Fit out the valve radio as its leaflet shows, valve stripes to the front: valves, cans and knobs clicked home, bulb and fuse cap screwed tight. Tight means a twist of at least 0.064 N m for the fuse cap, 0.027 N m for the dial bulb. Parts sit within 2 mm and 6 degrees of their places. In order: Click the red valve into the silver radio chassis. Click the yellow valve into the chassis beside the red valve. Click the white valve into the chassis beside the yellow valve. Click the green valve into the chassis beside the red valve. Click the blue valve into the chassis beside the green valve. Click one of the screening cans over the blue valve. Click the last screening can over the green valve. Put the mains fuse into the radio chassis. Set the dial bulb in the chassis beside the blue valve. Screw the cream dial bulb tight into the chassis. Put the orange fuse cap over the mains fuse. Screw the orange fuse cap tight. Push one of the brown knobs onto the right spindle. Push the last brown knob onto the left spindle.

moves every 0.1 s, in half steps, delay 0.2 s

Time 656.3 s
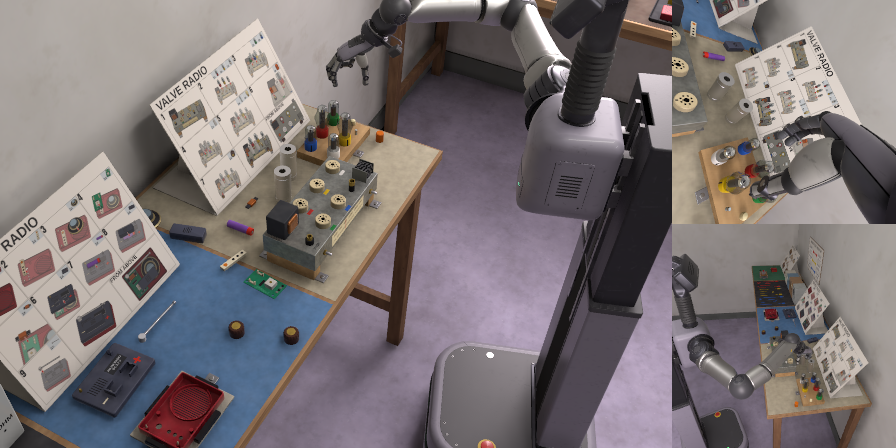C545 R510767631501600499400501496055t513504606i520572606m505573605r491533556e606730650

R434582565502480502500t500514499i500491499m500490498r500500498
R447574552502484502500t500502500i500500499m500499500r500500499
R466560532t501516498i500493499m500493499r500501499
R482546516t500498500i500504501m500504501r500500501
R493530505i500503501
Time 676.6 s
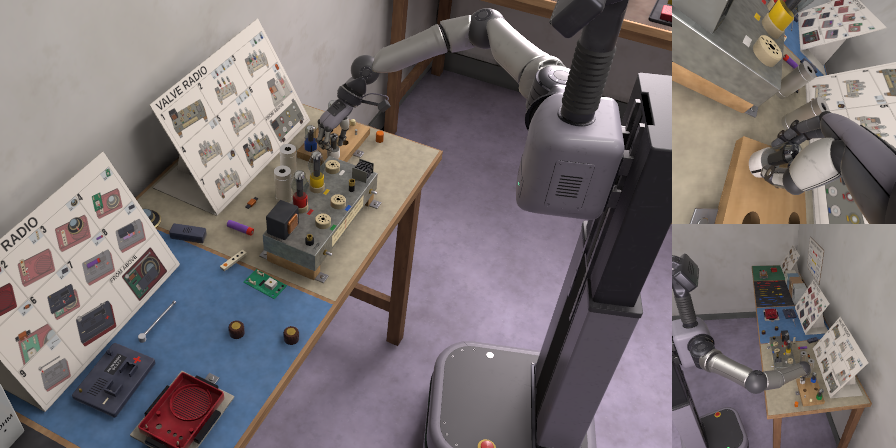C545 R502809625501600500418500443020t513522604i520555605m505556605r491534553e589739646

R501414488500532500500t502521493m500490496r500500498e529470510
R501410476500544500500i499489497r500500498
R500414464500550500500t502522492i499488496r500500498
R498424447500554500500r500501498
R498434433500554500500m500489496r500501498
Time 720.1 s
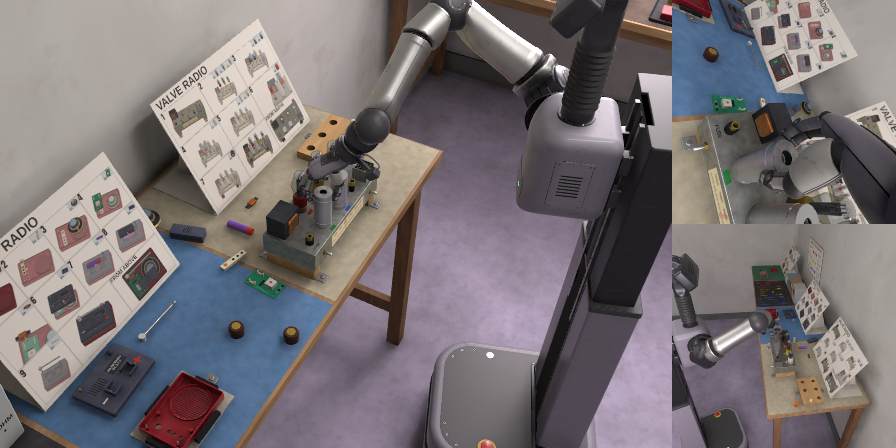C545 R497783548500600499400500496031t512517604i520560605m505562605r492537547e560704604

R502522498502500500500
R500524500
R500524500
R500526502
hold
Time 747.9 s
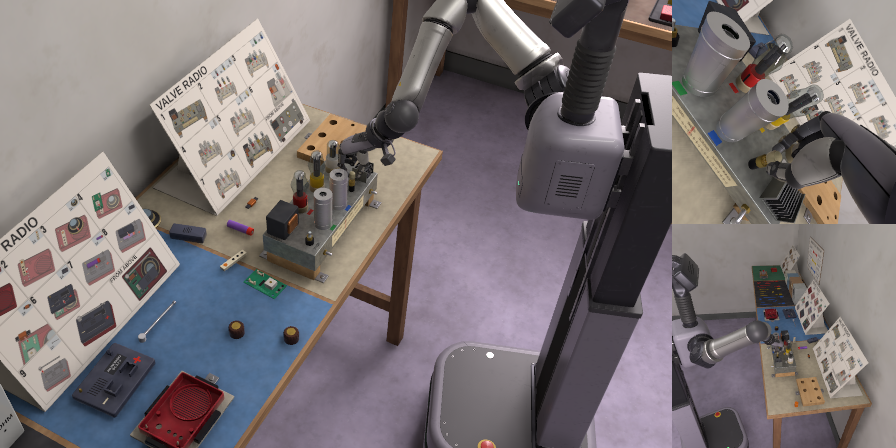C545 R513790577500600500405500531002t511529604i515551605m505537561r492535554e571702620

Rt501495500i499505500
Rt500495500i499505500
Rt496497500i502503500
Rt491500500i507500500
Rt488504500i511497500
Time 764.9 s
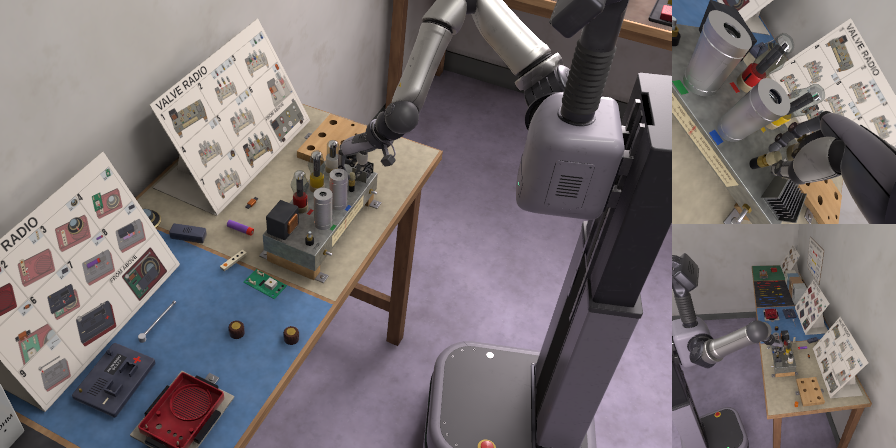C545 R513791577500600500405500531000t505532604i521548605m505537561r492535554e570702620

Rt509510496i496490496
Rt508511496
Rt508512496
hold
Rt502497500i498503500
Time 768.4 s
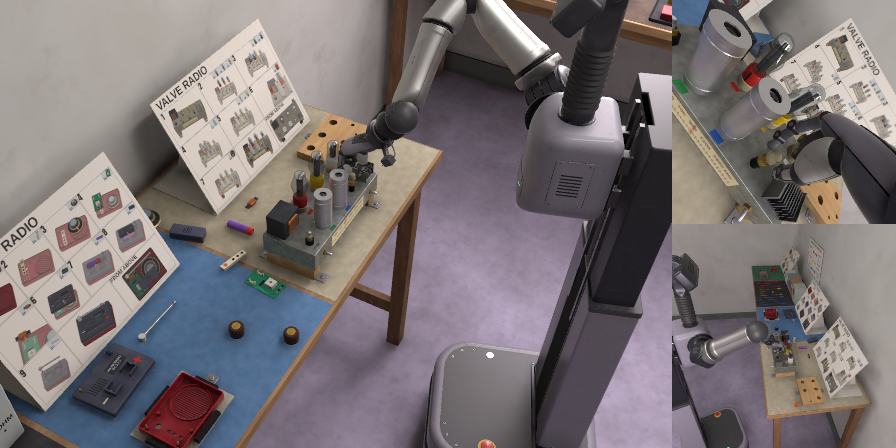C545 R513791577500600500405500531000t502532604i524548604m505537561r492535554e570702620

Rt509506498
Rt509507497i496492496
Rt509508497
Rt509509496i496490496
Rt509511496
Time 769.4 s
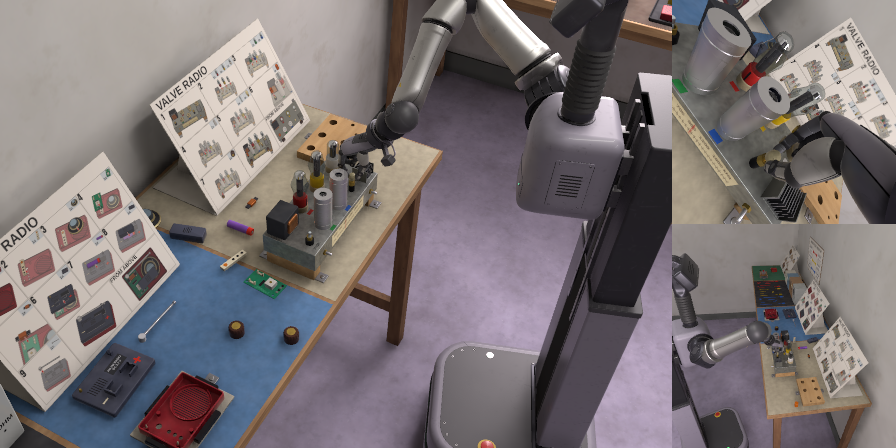C545 R513791577500600500405500531002t513529605i514551605m505537561r492535554e570702620

Rt499496500i501504500
R500500498t494498500i506502500
Rt489502500i510498500
Rt488505500i510495500
Rt493507499i506494499
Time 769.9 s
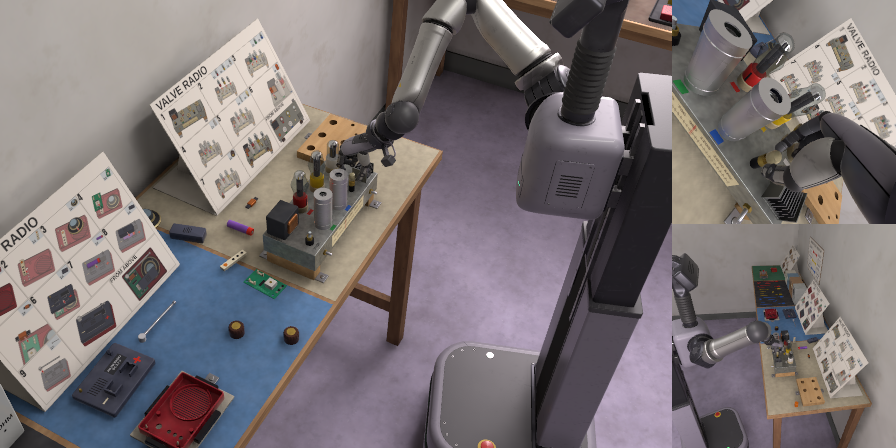C545 R513791577500600500405500531010t512524605i515556605m505537561r492535554e570702620

Rt501509499i500492499
Rt508512498i495489497
Rt510512498i494488496
Rt510506499i496492497
hold
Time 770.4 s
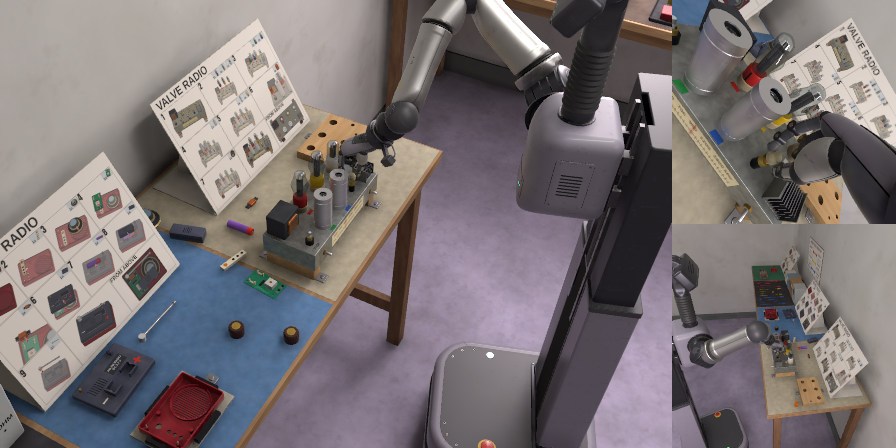C545 R513791577500600500405500531000t504533604i523548604m505537561r492535554e570702620

Rt510507498i497492497
Rt510508497i496492496
Ri495491496
Rt510510496
Ri497489496
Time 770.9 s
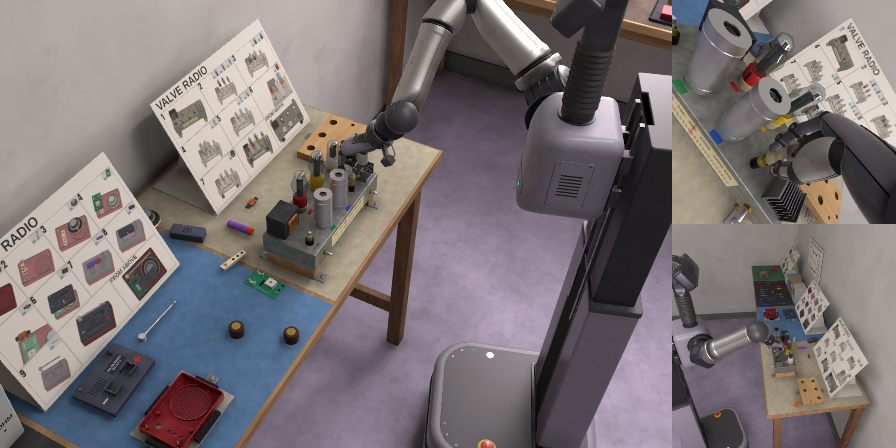C545 R513791577500600500405500531000t507531604i519549605m505537561r492535554e570702620

Rt508512495i499489496
hold
Rt504498500i499503500
Rt503495500i498506500
Rt502495500i499506500
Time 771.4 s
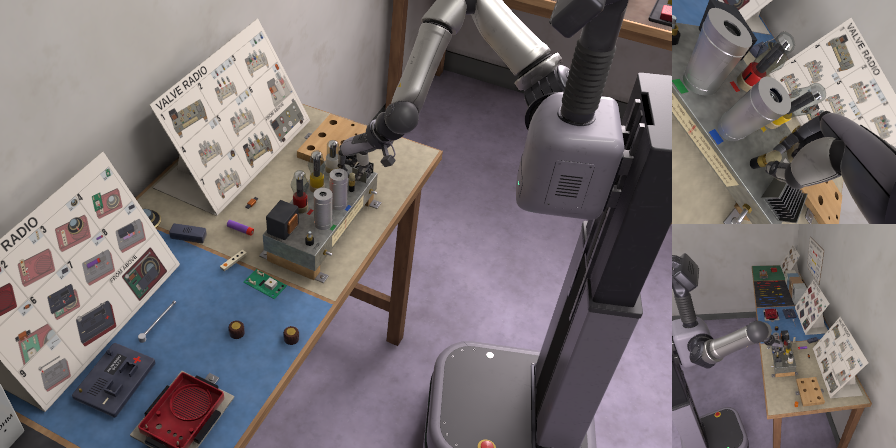C545 R513791577500600500405500530002t511529604i514551605m505537561r492535554e570702620

Rt497497500i503503500
Rt491500500i508499500
Rt488504500i511496500
Rt491506500i509494500
Rt498508499i503493499
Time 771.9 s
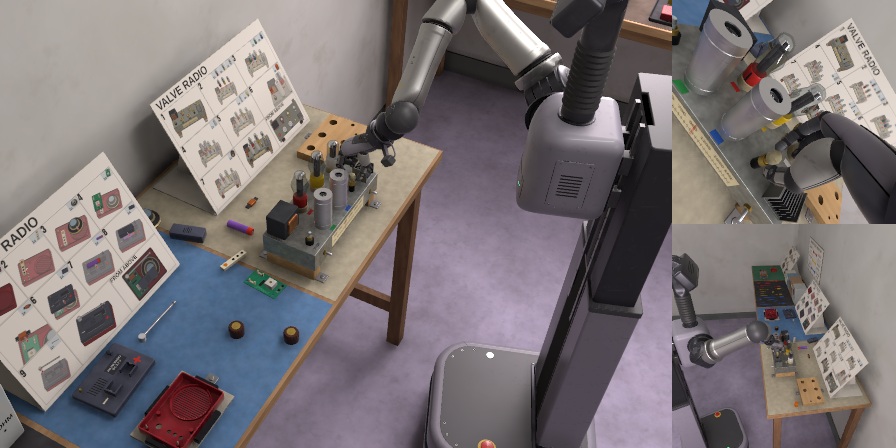C545 R513791577500600500405500531009t507524604i518555605m505537561r492535554e570702620

Rt506511499i497490498
Rt510512498i494488496
Rt510507499i495492497
hold
Rt509506498
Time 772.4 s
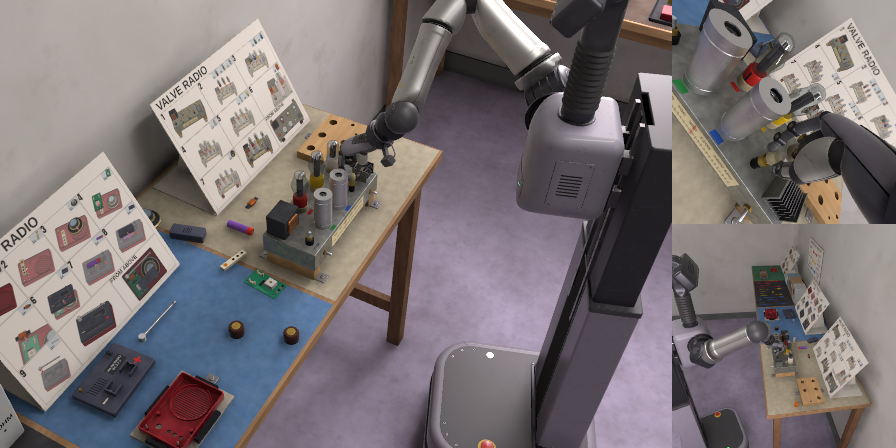C545 R513791577500600500405500531000t504533604i522547604m505537561r492535554e570702620

Rt510507498i496492497
Rt511508497i496492496
Ri496491496
Rt511510496i497491496
Ri497490496
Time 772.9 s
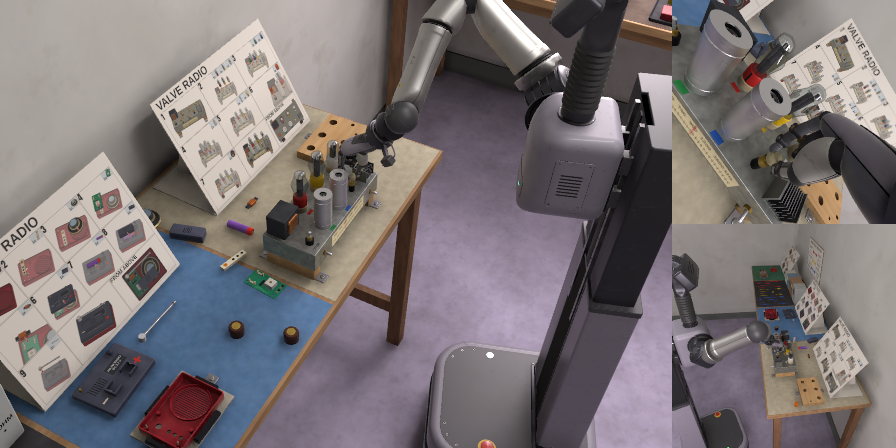C545 R513791576500600500405500530000t505532604i519549605m505537561r492535554e570702620

hold
Rt508509497i500491497
Rt508503499i500497499
Rt506495500i499505500
Rt506492501i499507500
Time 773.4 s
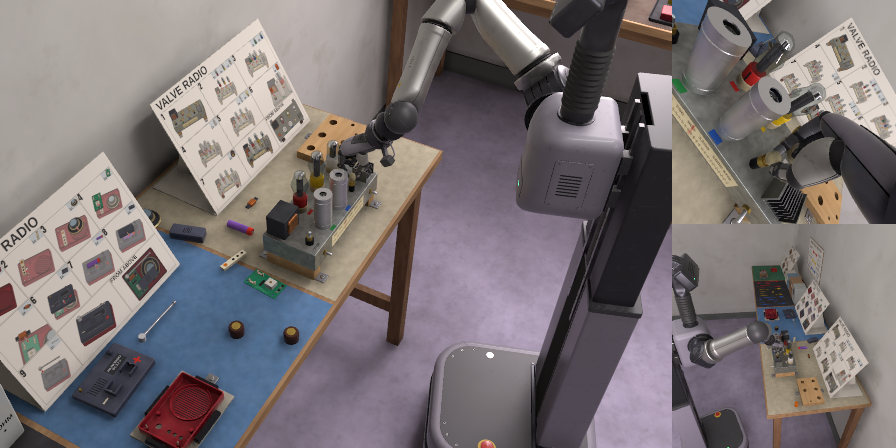C545 R513791577500600500405500531000t508531603i514550605m505537561r492535554e570702620

hold
Rt501497500
Ri500501500
hold
hold
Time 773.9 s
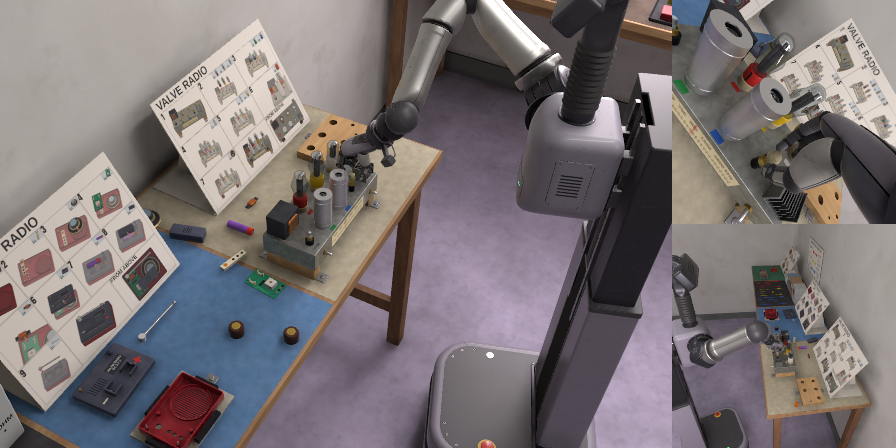C545 R513791577500600500405500531011t513524604i513557605m505537561r492535554e570702620

Rt500499501i500499501m500499501r500499501
hold
Rt500493501i500505501
Rt500493500i500506500
hold
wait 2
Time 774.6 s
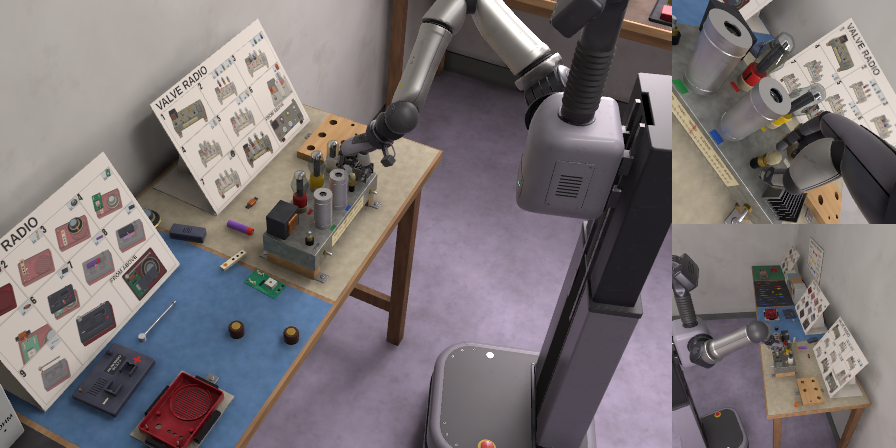C545 R513791577500600500405500531018t513518605i513561606m505536562r492534555e570702620

hold
R500496498
R500478498
R502456500500502500500
R505438511500512500500
R511432526500528500500
R516450548500540500500
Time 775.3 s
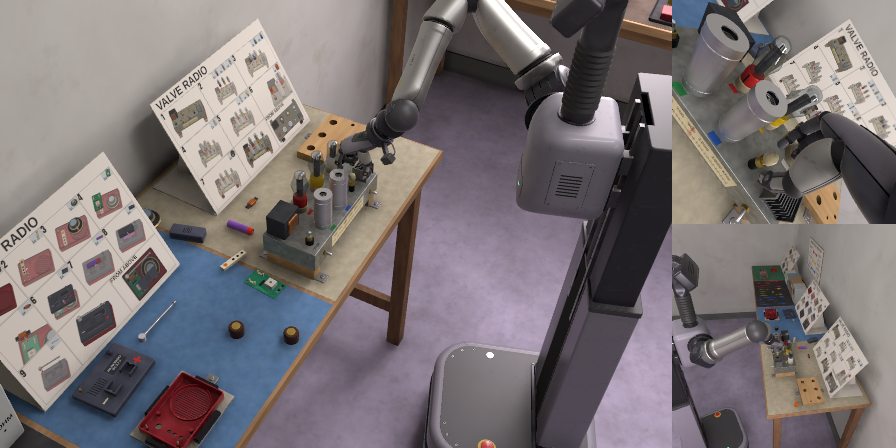C545 R513788577500600500405500531020t513516604i513562605m505536562r492534555e573700620

R520476567500548500500e533492524
R524504582500550500500e527506529
R524520587500550500500e520514531
R526530588500552500500e515518528
R526534588502552500500
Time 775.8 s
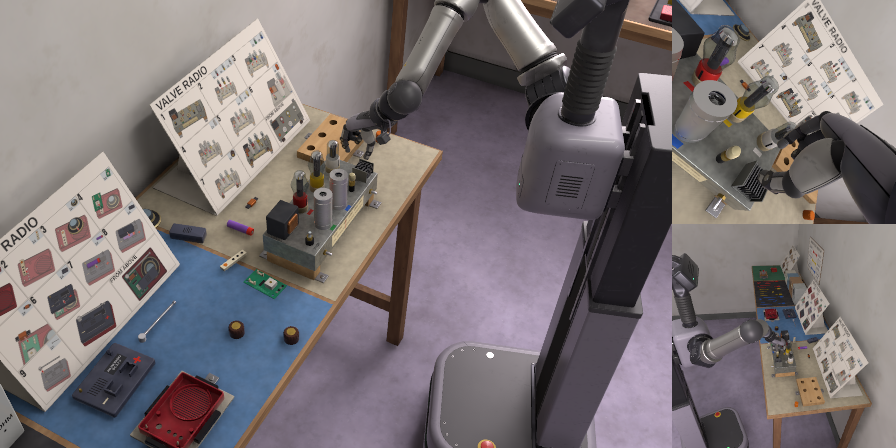C545 R516781586500600500415500552020t513516604i513562605m505536562r492534555e578697623

R526536586502552500500
R526536588502552500500
R526536586500552500500
R526536586500552500500
R526536586500552498500e509528525
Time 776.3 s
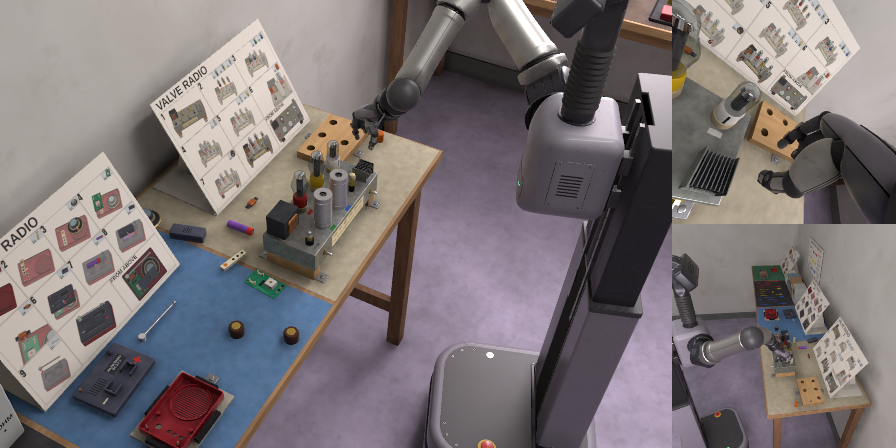C545 R521788605500600500440500580020t513516604i513562605m505536562r492534555e581701629

R526538586502550498500e509530527
R526538588502550500500
R526538588502552500500
R526536588502552500500
R526536588500552500500
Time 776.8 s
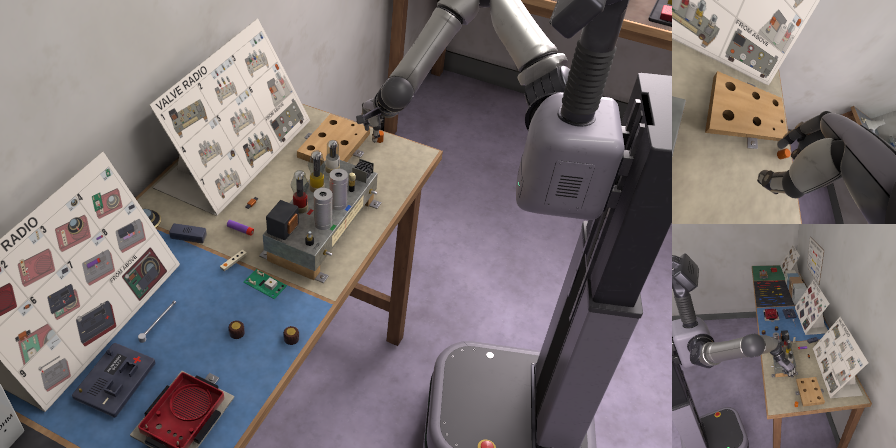C545 R525795622500600500470500595020t513516604i513562605m505536562r492534555e583707634

R526536586500552500500
R526536586500552500500e506532519
R524538582502548500500e504534519
R521536575502544500500
R516536554502532500500
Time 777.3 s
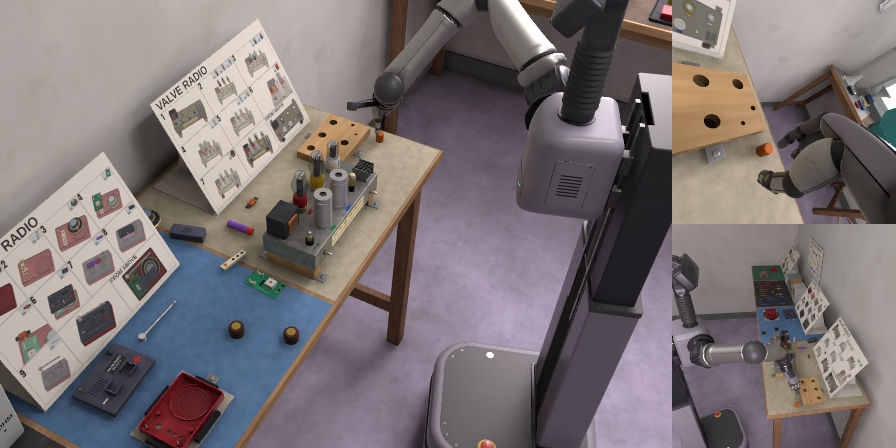C545 R530803639500600499504501600020t513516604i513562605m505536562r492534555e584712637

R511534529
R505524511
R502514500500504500500
R500504498
hold
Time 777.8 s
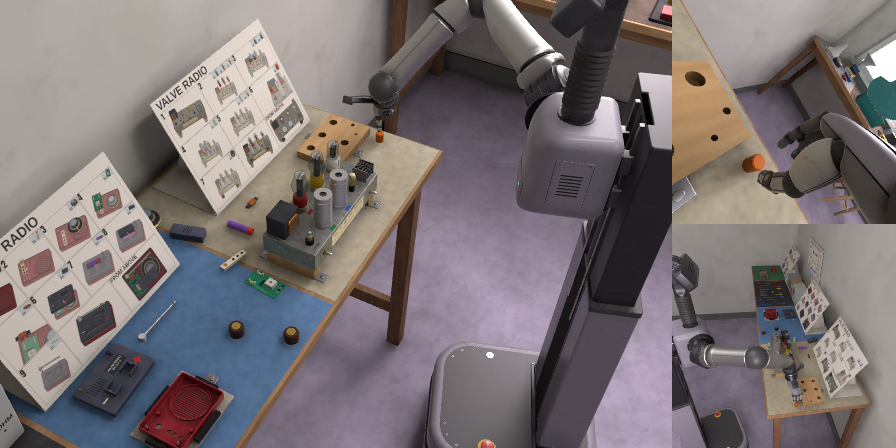C545 R532809648500600500521500598020t513516604i513562605m505536562r492534555e583716638

hold
R500514500
R498528500
R498540500
R498540500
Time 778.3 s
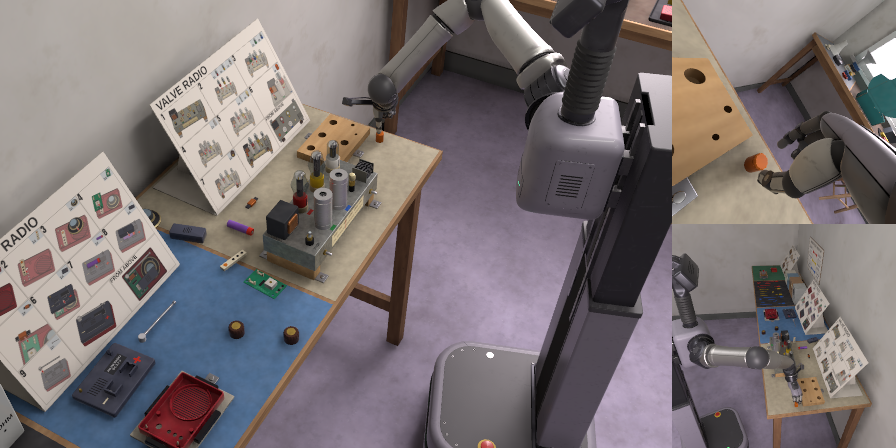C545 R532811648500600500522500598020t513516604i513562605m505536562r492534555e582716638

R500534498
R502526498
R502516498
hold
hold
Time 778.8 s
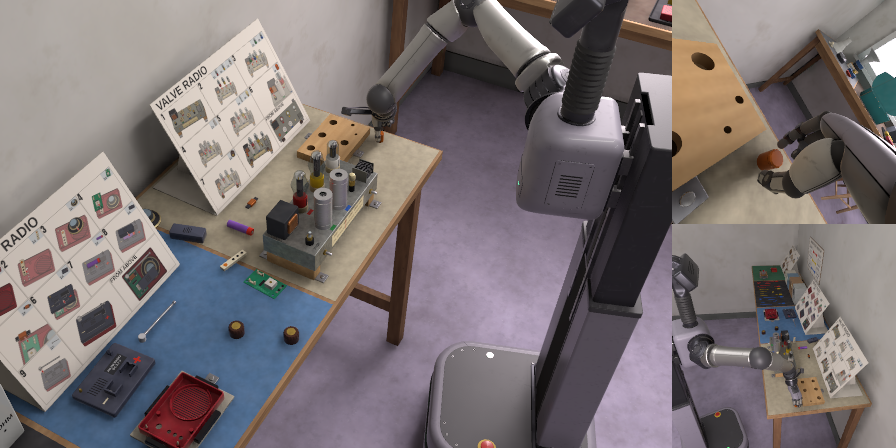C545 R532818648500600500522500598020t513516604i513562605m505536562r492534555e578720637

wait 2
Rt500505500i500495500
hold
Rt500505500i500495500
Rt500504500i500495500
Rt500504500i500495500
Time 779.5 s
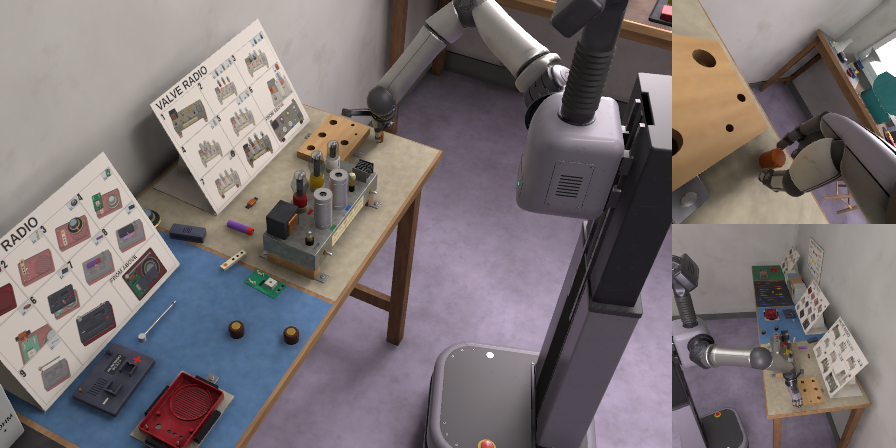C545 R532818648500600500522500598015t513520604i513558606m505536562r492534555e578720637

Rt500504500i500494500
Rt500504500i500494500
Rt500502500i500496499
Rt500506498i501493497m500500498r500500499
Rt501511497i502489496m500500497r500500497
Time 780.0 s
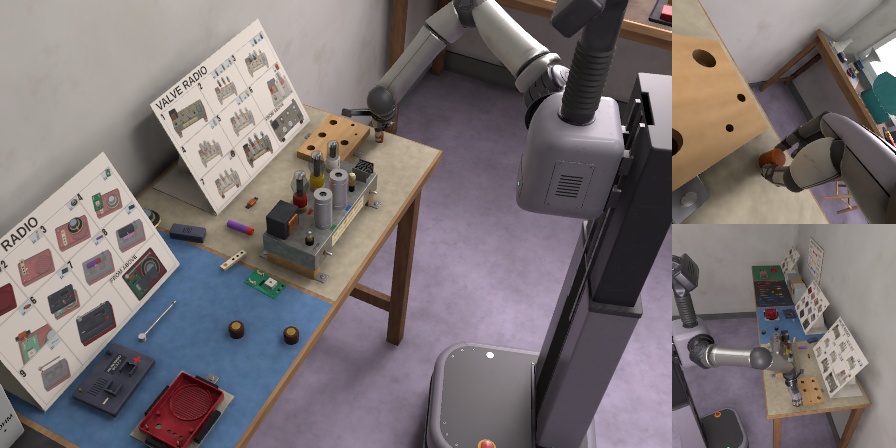C545 R532818648500600500522500598009t513524605i513554606m505536562r492534555e578720637

R500486498t501512496
R500464498t501512497m500500497e517486506
R500432498500492500500i501489497m500500497r500500498e535468510
R500398496500482500500r500500498e560454517
R496376485500470500500m500500497r500500498e569444514
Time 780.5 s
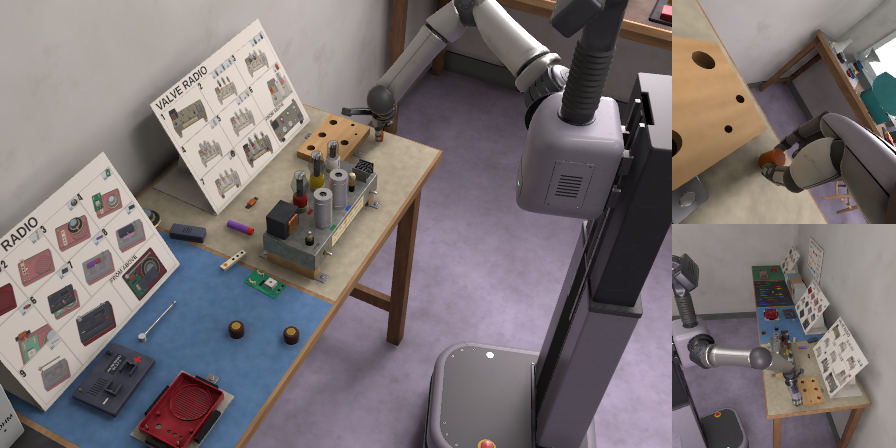C545 R532816648500600500522500598007t513524604i514552605m505536559r492534552e580718638

R488366464500460500500e568440506
R478376435500456500500m500500497r500500498e545442493
R467396405500454500500e515448480
R458420382502454498500e486452466
R453440369502454498500m500501499r500501498e465458457
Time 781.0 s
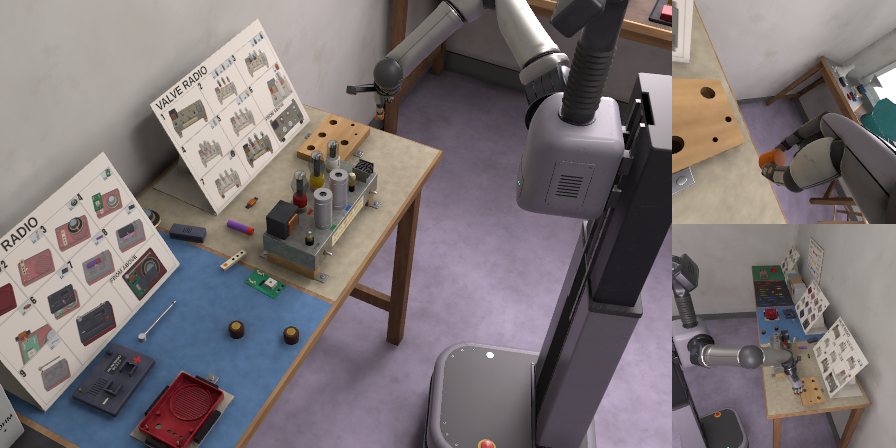C545 R530793642499600500501500600007t513524604i513552606m506537555r492534549e591707638

R450450361500454500500e454462450
R449456357500454500500e450464446
R449458357498454500500e449468441
R449460355500452500500r500501500e449472437
R449458355498454500500e451474436
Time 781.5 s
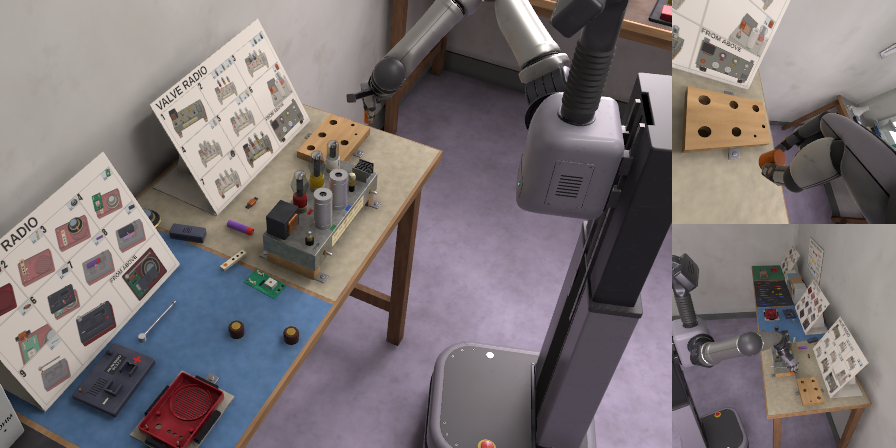C545 R521782618500600501470499596008t513524604i513552606m506537553r492535547e582700629

R449458355500452500500e452478434
R449458355498454500500e454482432
R449458357500454500500e456486430
R449460355498454500500e456490428
R449458355500454500500e458494427
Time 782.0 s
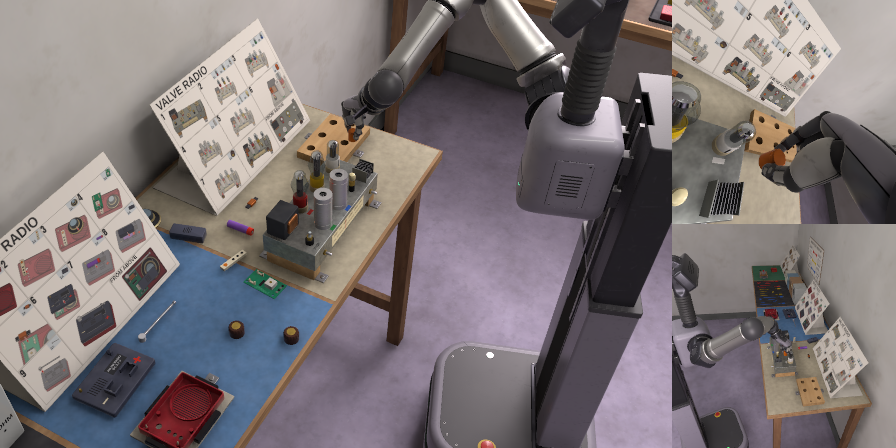C545 R512775593500600501445500584008t513524604i513552606m506537553r492536547e575696618

R449458355500452502500e460496427
R449458355498452502500e460502427
R449458355498452502500e463506425
R449460357498454500500e463512423
R450478359500454500500e461520421
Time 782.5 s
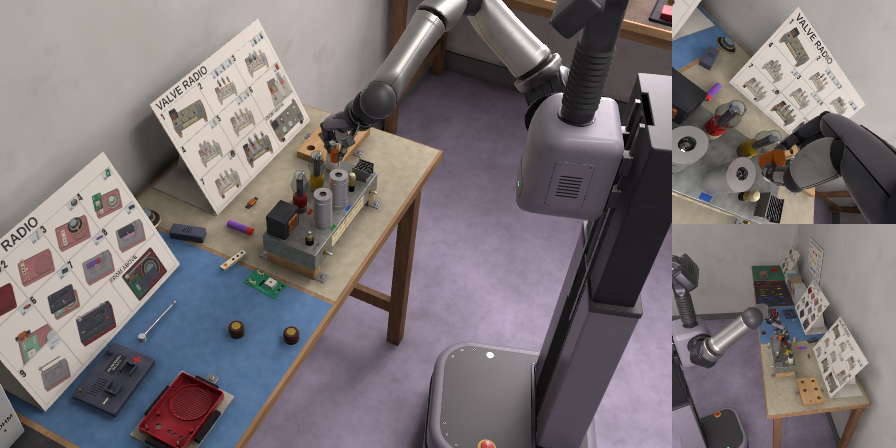C545 R501766563500600500420500560008t513524604i513552606m506537553r492536547e565695601

R452506365500454500500e457534422
R461548389500454502500e457544438
R473588422498456502500e460552465
R487608458498458502500e465552490
R496610483498464502500e471548503
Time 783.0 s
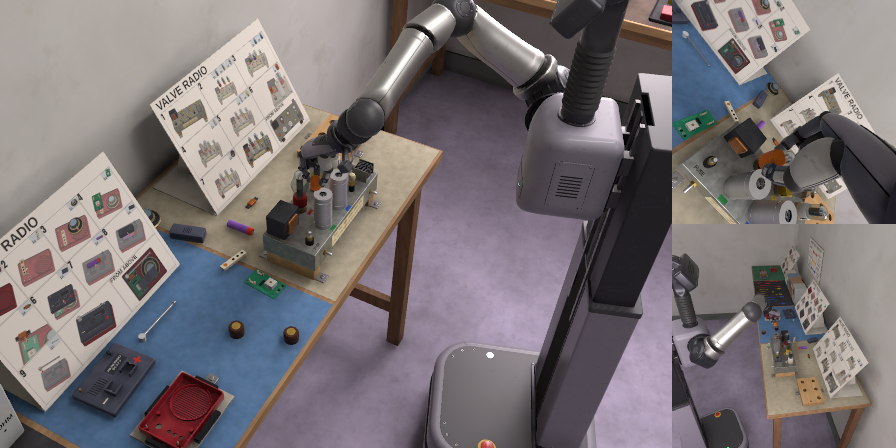C545 R493765539500600500407500537008t513524604i513552606m506537553r492536547e559699589

R501594494500472500500e479542508
R502572498
R502548498500492500500
hold
R502512500
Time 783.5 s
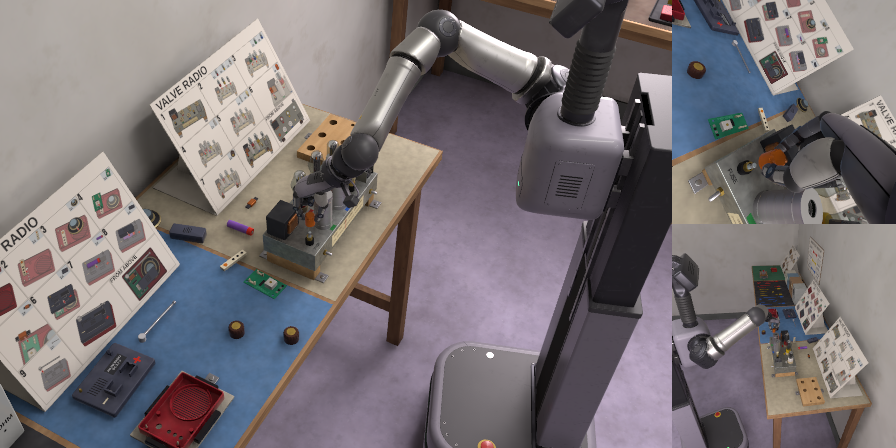C545 R491785534500600500401500514008t513524604i513552606m506537553r492536547e553709588

hold
R502500500
hold
hold
R500500500
R498502502
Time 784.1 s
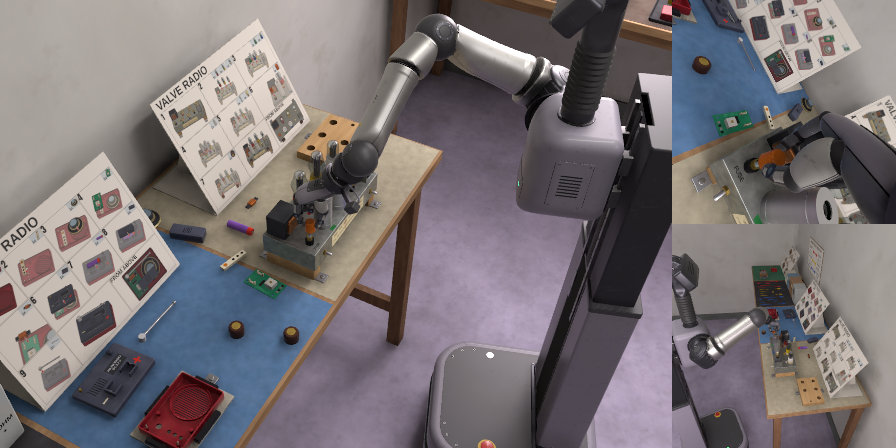C545 R491787534500600500401500514008t513524604i513552606m506537553r492536547e553710588

R498508502
R500512500
R500514498
R502516498t500511497m500500499
R500516498
R502516498
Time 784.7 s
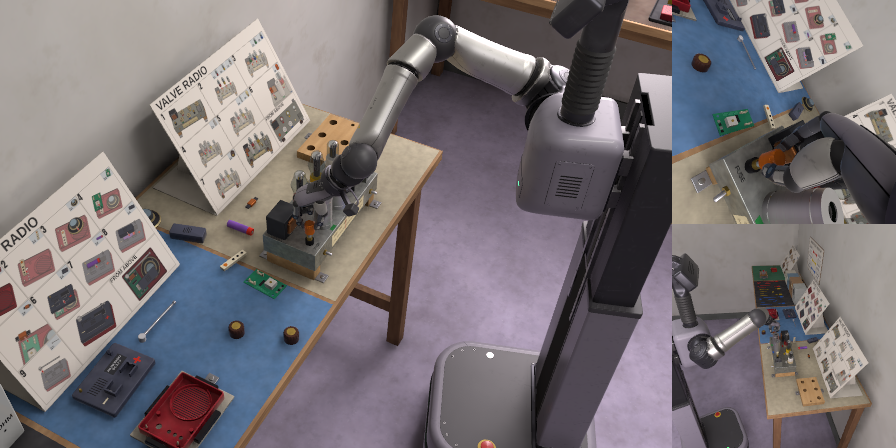C545 R490789535500600500401500514008t513524604i513552606m506537553r492536547e552710587

R502516500
R502516500
R502512500
hold
hold
